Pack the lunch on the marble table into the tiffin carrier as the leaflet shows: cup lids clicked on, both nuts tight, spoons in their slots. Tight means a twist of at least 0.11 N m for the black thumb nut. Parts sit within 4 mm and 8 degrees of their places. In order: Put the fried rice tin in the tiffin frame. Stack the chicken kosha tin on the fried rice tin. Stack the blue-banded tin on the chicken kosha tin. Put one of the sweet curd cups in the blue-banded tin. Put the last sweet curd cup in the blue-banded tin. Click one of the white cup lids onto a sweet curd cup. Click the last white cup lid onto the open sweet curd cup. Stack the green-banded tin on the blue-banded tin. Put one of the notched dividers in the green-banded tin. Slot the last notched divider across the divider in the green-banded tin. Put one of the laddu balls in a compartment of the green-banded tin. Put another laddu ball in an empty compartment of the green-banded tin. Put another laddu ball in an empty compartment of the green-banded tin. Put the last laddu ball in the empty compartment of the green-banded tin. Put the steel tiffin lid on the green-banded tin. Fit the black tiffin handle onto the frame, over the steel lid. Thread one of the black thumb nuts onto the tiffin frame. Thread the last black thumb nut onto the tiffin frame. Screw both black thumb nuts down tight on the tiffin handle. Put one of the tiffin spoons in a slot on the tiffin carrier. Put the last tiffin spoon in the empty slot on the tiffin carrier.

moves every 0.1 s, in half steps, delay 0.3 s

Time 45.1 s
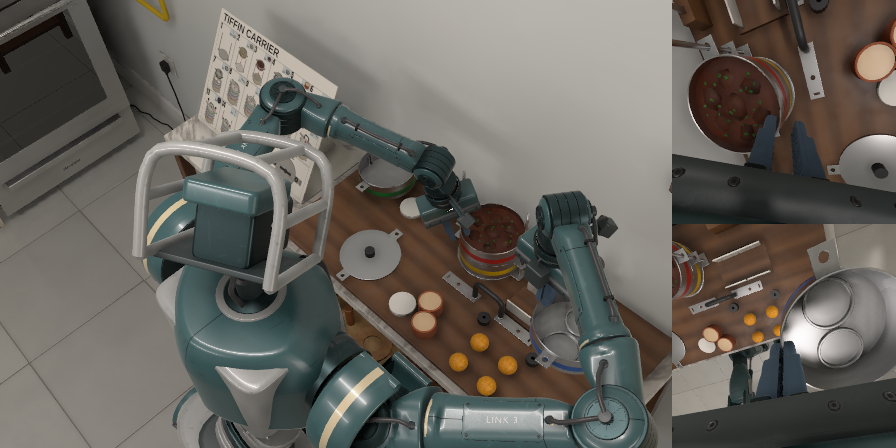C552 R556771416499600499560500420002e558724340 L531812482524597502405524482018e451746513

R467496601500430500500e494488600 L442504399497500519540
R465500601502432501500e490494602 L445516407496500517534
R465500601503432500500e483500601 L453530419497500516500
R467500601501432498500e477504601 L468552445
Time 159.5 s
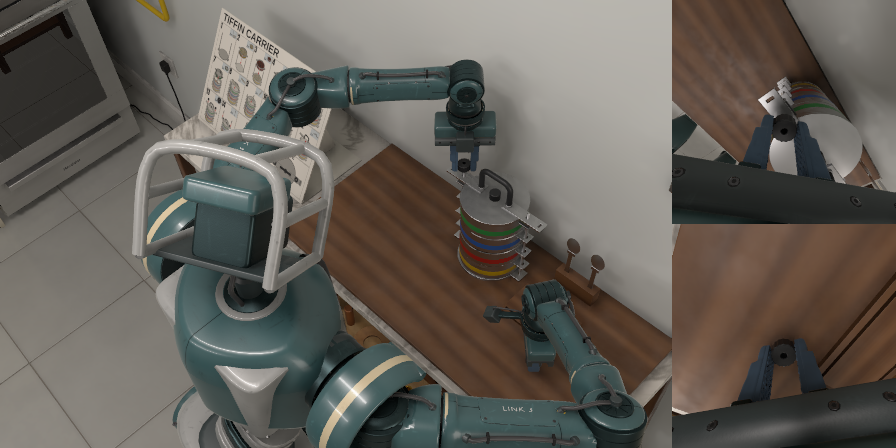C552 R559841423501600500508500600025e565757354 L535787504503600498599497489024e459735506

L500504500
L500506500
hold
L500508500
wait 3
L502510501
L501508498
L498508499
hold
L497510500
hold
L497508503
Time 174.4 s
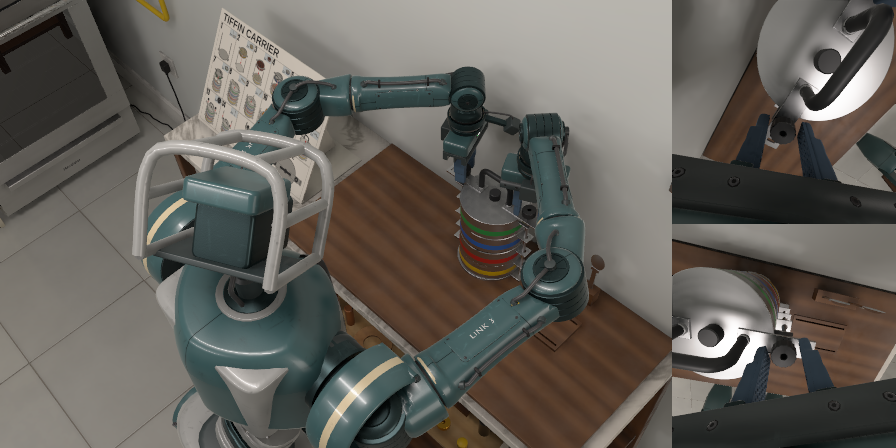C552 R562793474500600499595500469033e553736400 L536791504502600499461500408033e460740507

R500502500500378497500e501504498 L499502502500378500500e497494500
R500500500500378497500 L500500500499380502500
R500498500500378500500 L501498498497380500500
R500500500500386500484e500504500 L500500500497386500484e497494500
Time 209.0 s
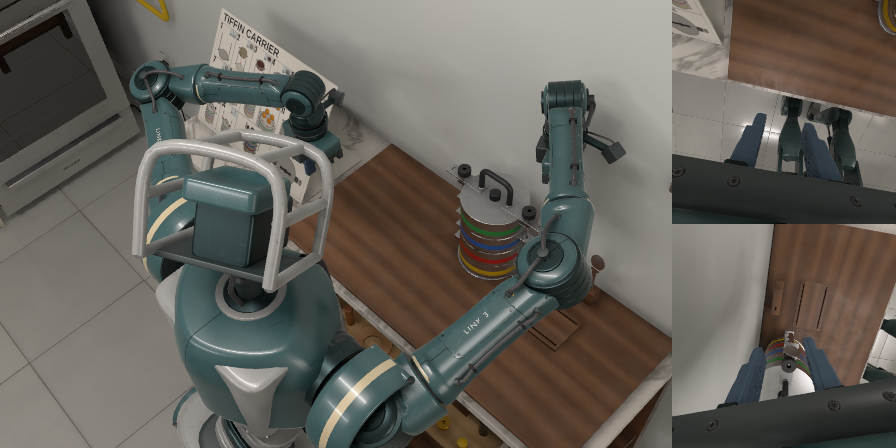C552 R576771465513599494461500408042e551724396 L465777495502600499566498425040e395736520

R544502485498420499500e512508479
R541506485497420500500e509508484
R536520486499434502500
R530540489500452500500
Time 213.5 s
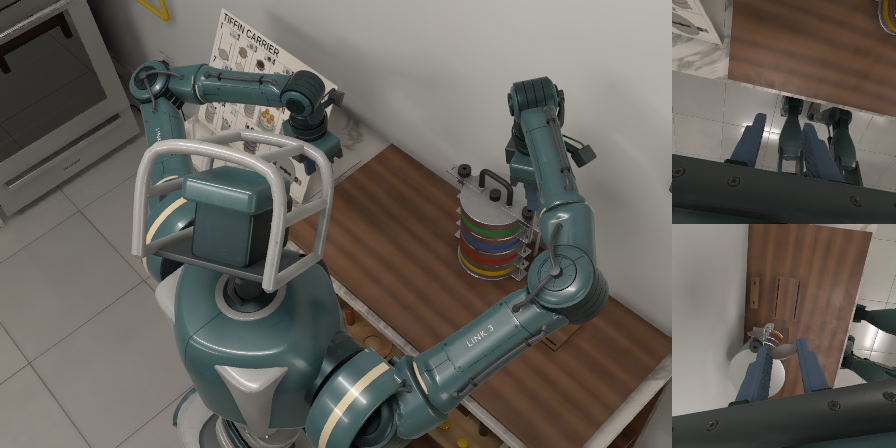C552 R560759456512599493450500413028e552715385 L465777495502600499566498425040e395736520

B500503500
B500509500
B500515500
B500521500
B500526500
B501531500
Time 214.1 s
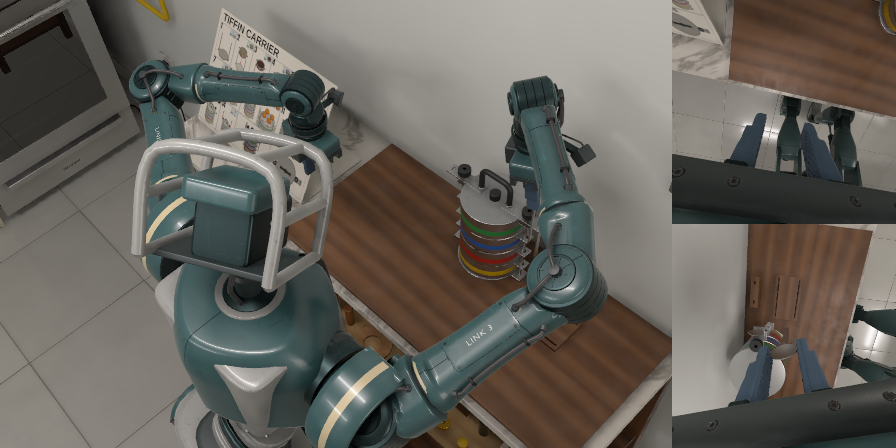C552 R559759457512599493451500413028e551715386 L464777496502600500566498425040e394736521

B501534500
B500535500
B500536499
B500536499
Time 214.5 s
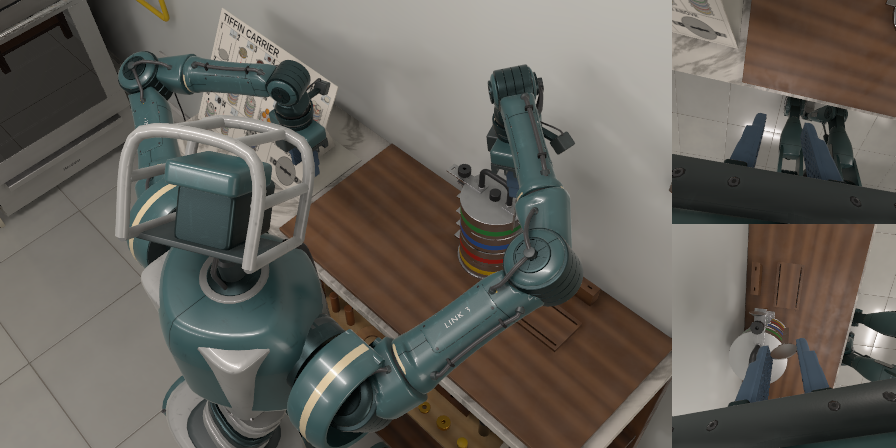C552 R552759465512599493451500413028e544715394 L457777504502600500566498425040e387736529

B501535500
B501532500
B500529500
B500524500
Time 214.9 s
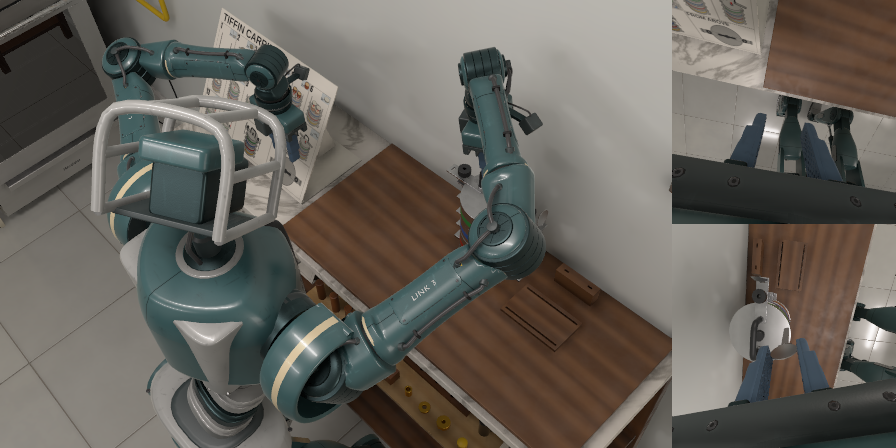C552 R542759476512599493451500413028e534715405 L447777515502600500566498425040e377736541

B500519500
B500513500
B500507500
hold
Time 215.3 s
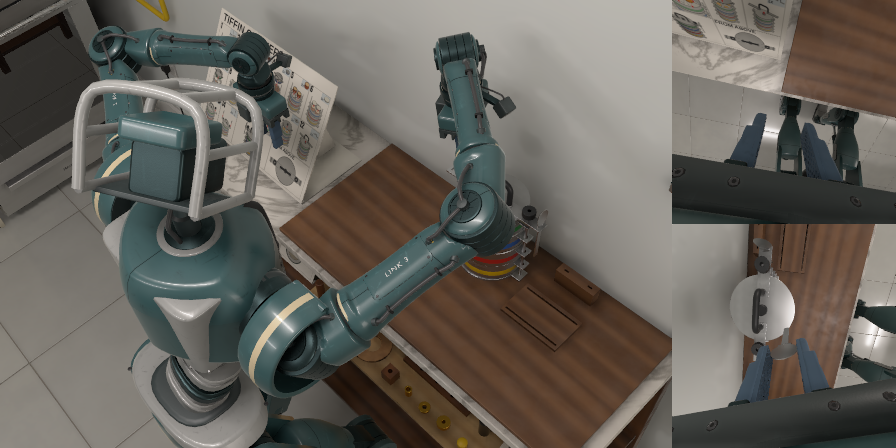C552 R534759486512599493451499413028e526715415 L439777525502600499566498425040e369736550

hold
hold
hold
R499498504500502500500
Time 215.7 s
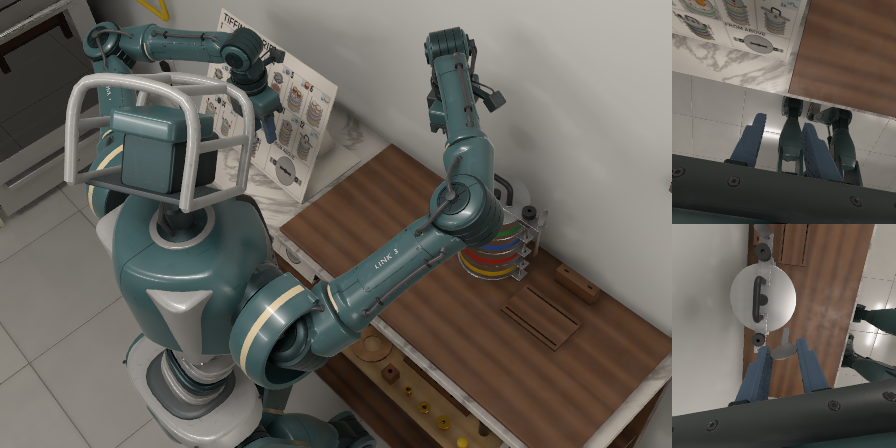C552 R532759488512599493451500413028e524715418 L437777528502600499566498425040e367736553

R500494518504512498500
R501488540510526495500
R500482562513542490500
R499482575515550489500
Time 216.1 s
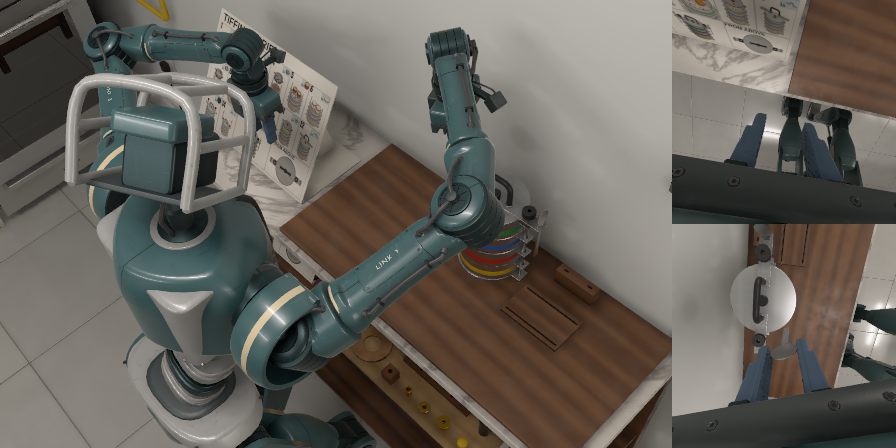C552 R532759488512599493450500413028e524715418 L437777527502600499566498425040e367736553

R499498560511538491500
R500516534508522494500
R502516513
hold
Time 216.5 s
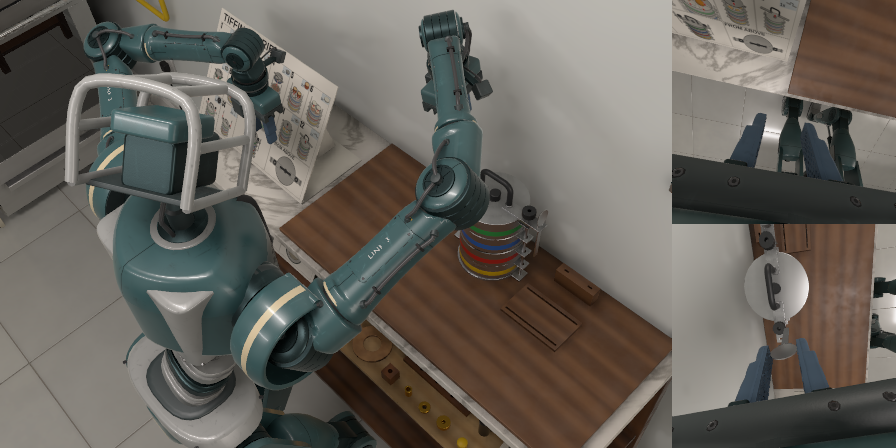C552 R532756500516599497429509430028e518714428 L437777528502600500566498425040e367736553

hold
hold
R486510504497496497500
R477522509495492496500
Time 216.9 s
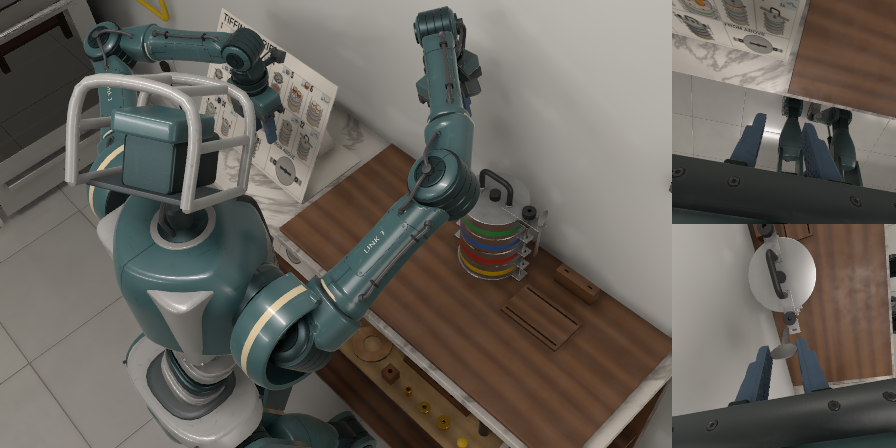C552 R532758504519598498423514438028e517715431 L437777528502600500566498425040e367736553

R478534510497492497500
R490536505e504508501
R498526499e503502497
Re501500498
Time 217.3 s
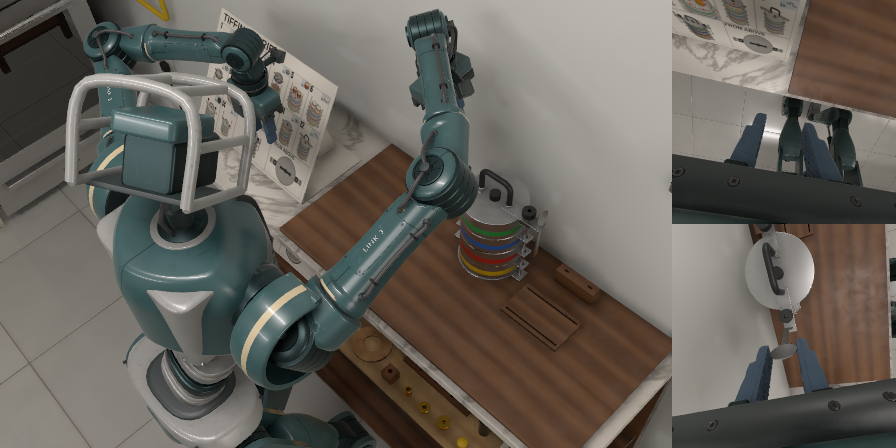C552 R529761506521598497426514435028e516715432 L437777528502600499566498425040e367736553

hold
hold
R500500500
hold
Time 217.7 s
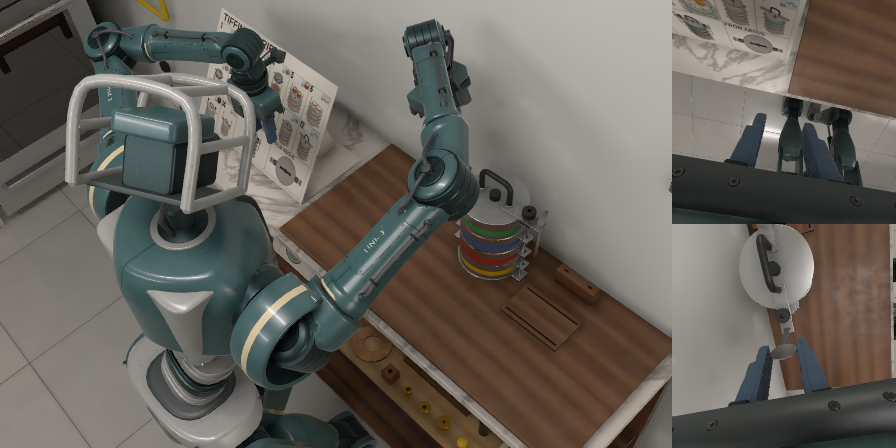C552 R528765506520598497426514434028e517716432 L437777528502600499566498425040e367736553

hold
R499504502
hold
R500506500
hold
R498504499
R497502497
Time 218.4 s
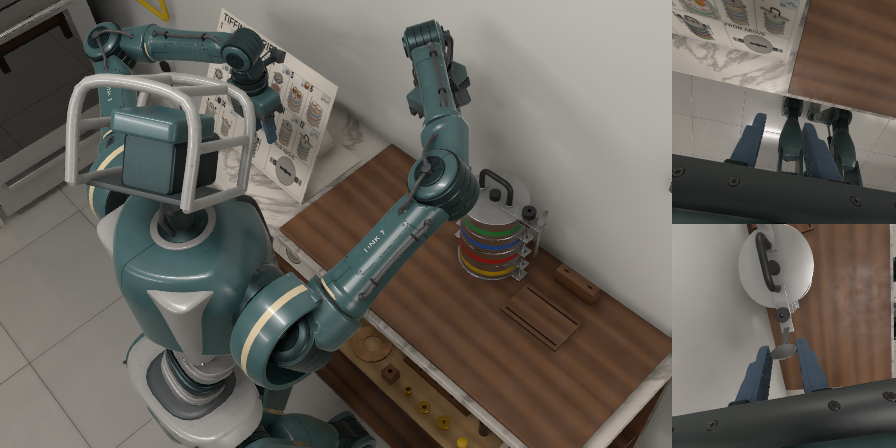C552 R528766506520598497426514434028e517717432 L437777528502600499566498425040e367736553

R497502497
R500502497
R500504500
R502506501
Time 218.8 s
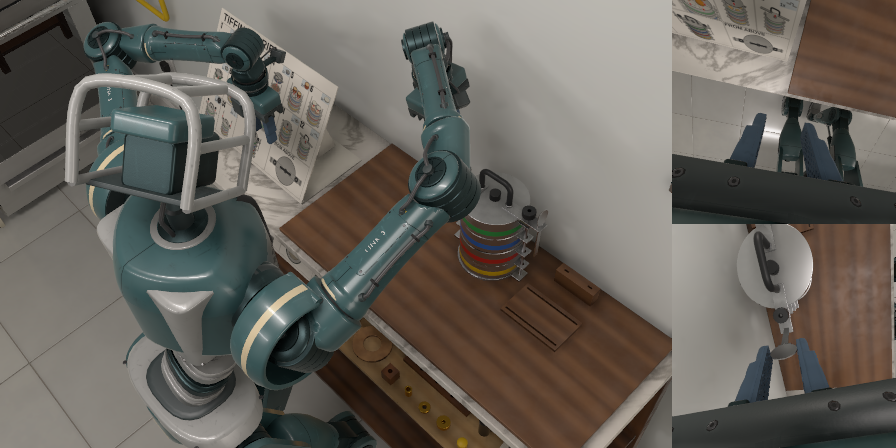C552 R528767506521598498426514434028e517717432 L437777528502600499566498425040e367736553

R502508501
R502506501
hold
hold
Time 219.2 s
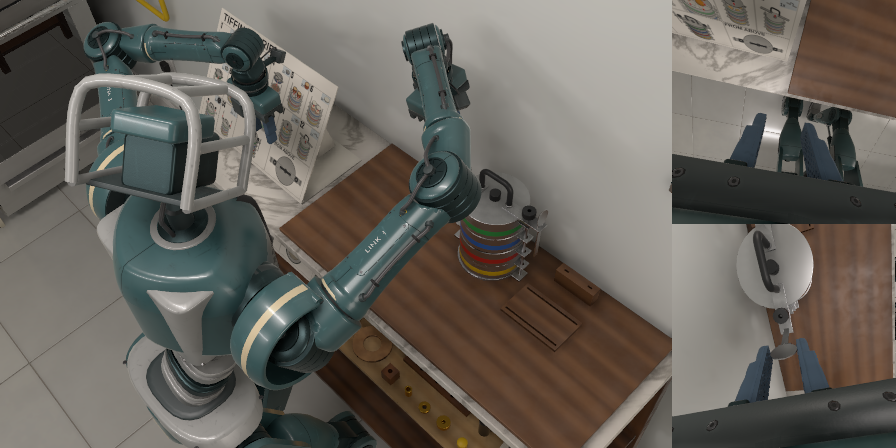C552 R528768506521598497426514434028e518717432 L437777528502600499566498425040e367736553

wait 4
R501500498
hold
hold
hold
R505516507496500505500
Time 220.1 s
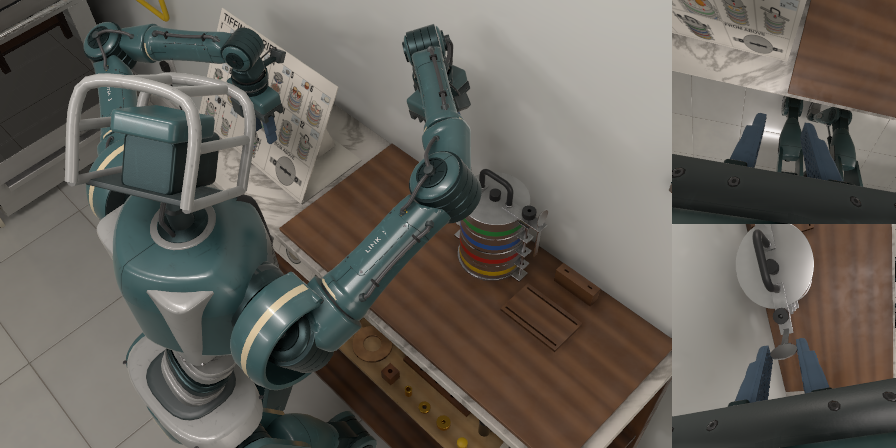C552 R528768506520598497426514434028e518718432 L437777528502600499566498425040e367736553

R511534512489500509500
R514554514487500512500
R511566512488500514500
R508572506494500508500
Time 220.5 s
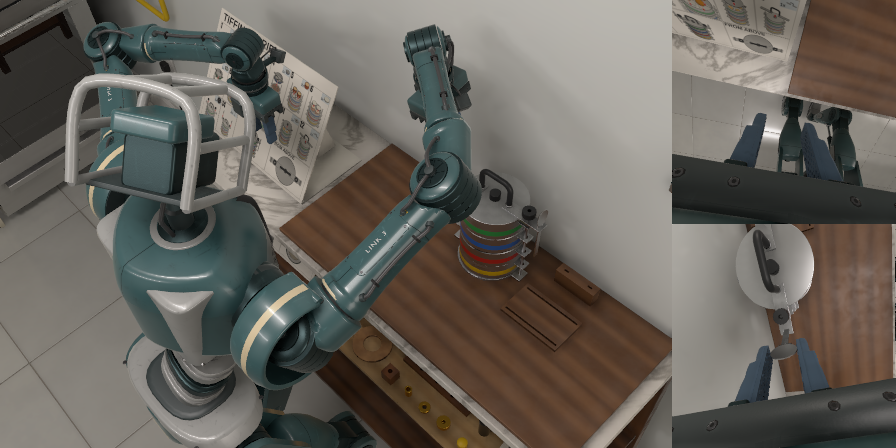C552 R529769506519598497426512434028e518718433 L437777527502600500566498425040e367736553

R503570503e506528508
R500552500
R500530500
R500514500
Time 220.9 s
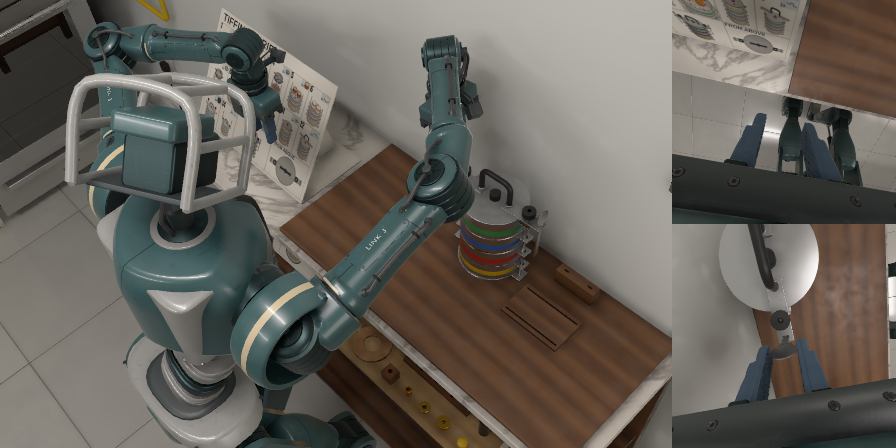C552 R531782508511599489425500434028e517728440 L437777528502600500566498425040e367736553

hold
hold
R500500500
hold
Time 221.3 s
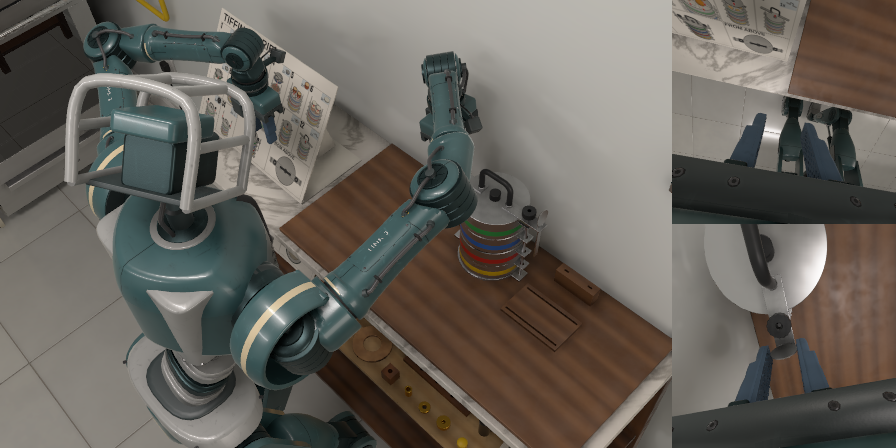C552 R531789508511599489425501433028e518730440 L437777527502600500566498425040e367736553

hold
hold
R500500500500500500510
hold
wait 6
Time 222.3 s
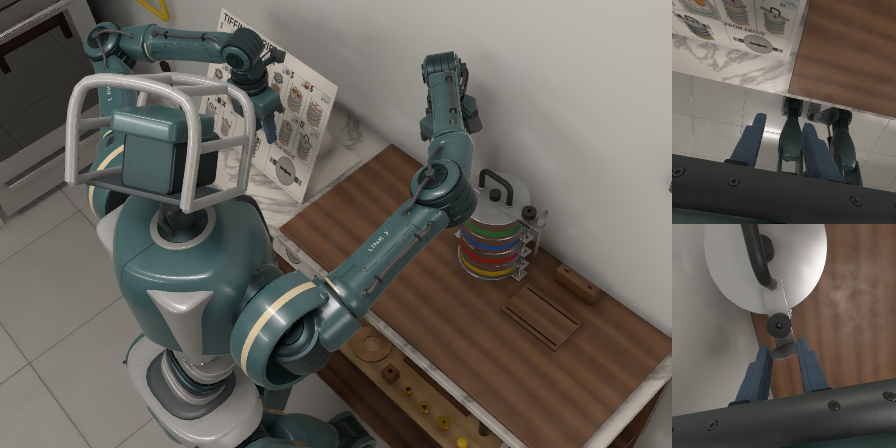C552 R531789508511599489425501433031e518730440 L437777528502600499566498425040e367736553

hold
R500484500
R500464500
R500430500
R500404497
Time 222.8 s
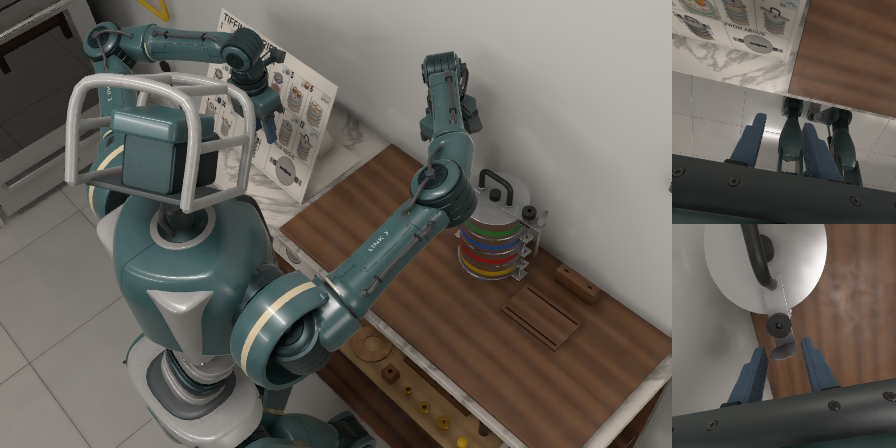C552 R531789508511599489425501433038e518730440 L437777528502600499566498425040e367736553

R495406481500486503500
R491428458500468503522e516454450
R486460433502450504500e539462420
R481484416502436504500e549478398
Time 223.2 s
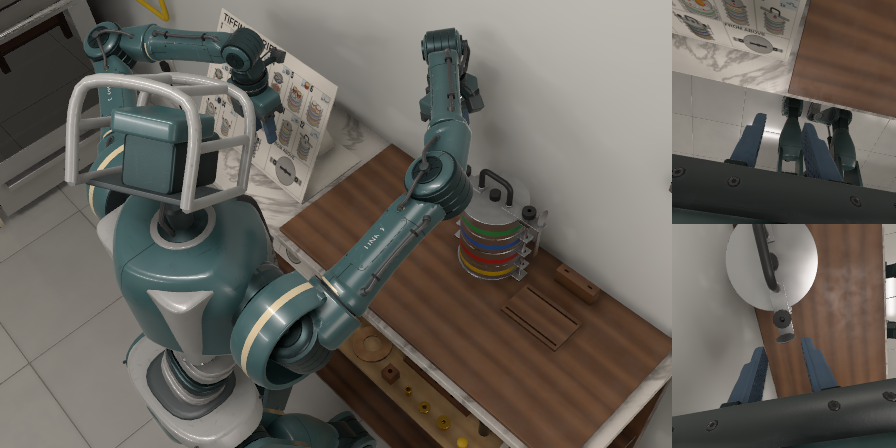C552 R531774508511599489426501433038e516725440 L437777528502600499566498425040e367736553

R479498407502430507500e552494392
R481502405502428507500e545504394
R479502404499428507500e537512398
R478502405498426506500e527516403
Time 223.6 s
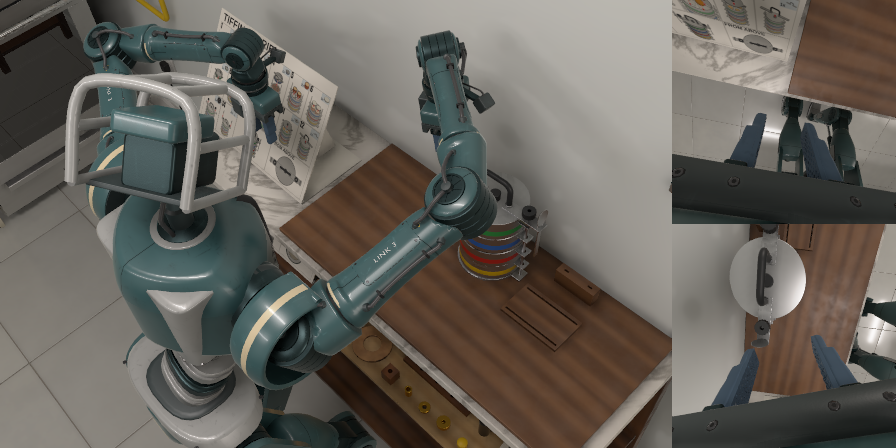C552 R528766494511599495457500410060e522718424 L437777528502600499566498425040e367736553

R478500405496426507500e522520406
R479502404496428507500e516524409
R479502404496428507500e511526412
R479504407495430506500e504526417
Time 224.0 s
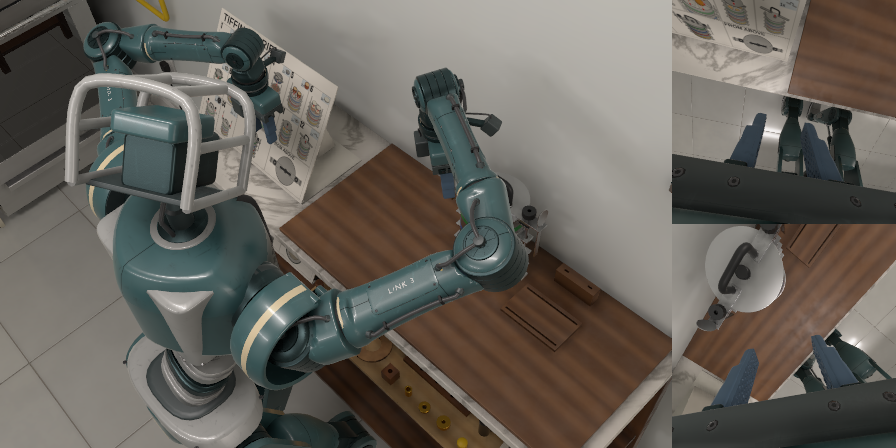C552 R523766474508600500508500400060e530719402 L437777528502600499566498425040e367736553

R484510426495444506500
R489516451496464505500
R495514478497482503500
R498506493
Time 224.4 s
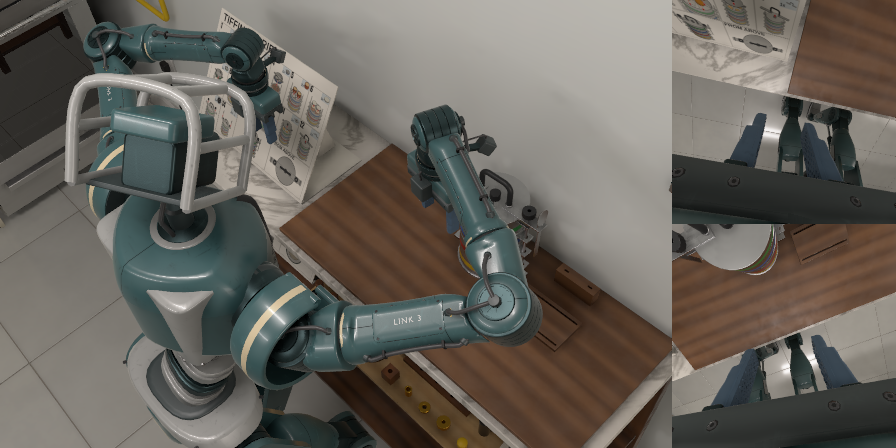C552 R518767454503600501556499417060e532724383 L437777527502600499566498425040e367736553

hold
hold
hold
hold
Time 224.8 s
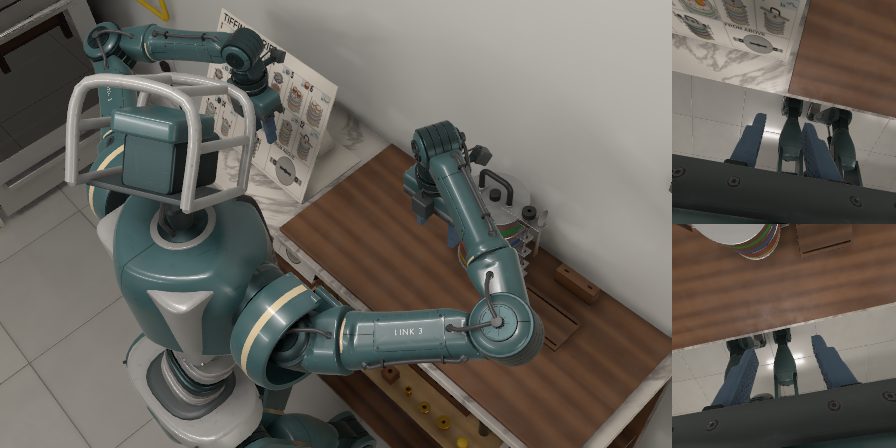C552 R517769450501600500565499424060e532727378 L437777528502600499566498425040e367736553

hold
hold
hold
hold
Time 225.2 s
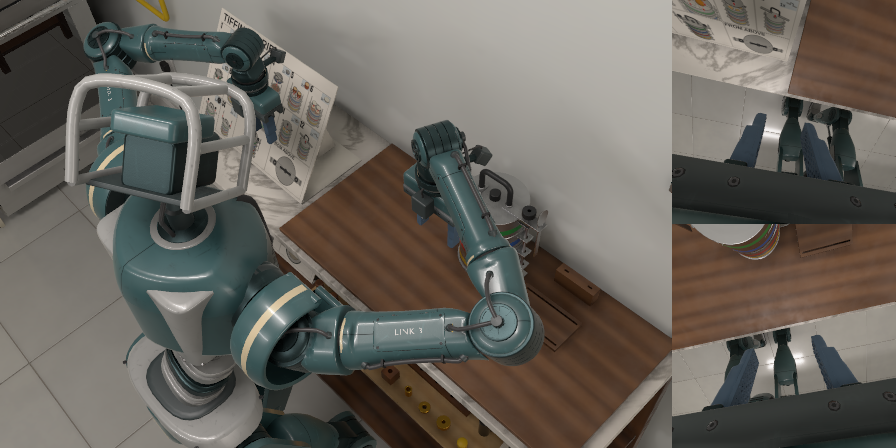C552 R517769450501600500565499424060e532727378 L437777528502600500566498425040e367736553

hold
hold
hold
hold
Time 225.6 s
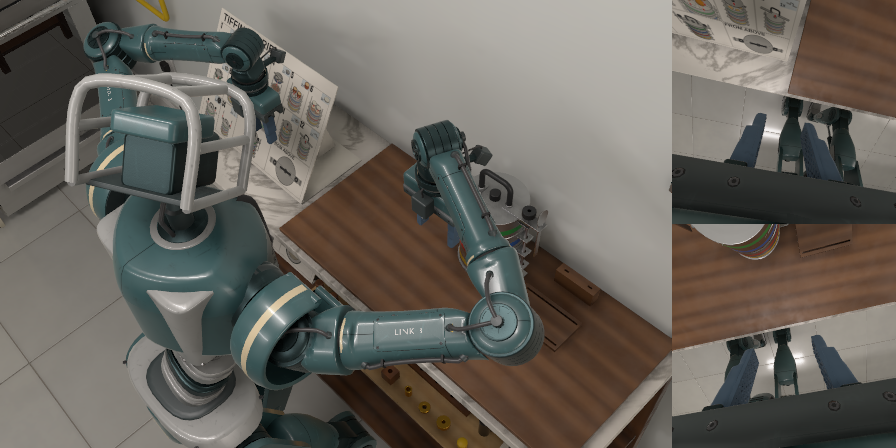C552 R517769450501600500565499424060e532727378 L437777528502600500566498425040e367736553

done
